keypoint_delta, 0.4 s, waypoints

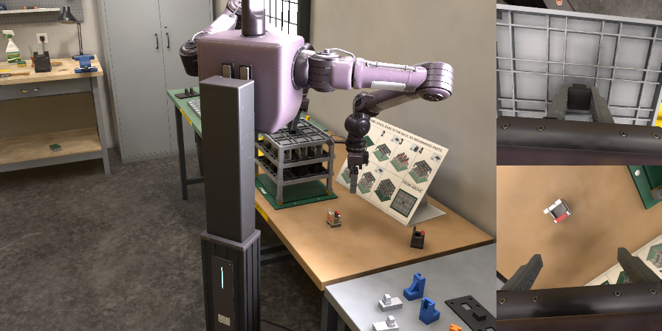R 352 754 1536, -1 100 -1, 17 1 99, 110. L 159 639 1804, -18 98 -6, -34 0 94, 30. Base. Camera 906, -1 41 91, 100 2 0

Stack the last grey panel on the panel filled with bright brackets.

R500500499501501501499500501 L500499500493501518506501480 B500500500
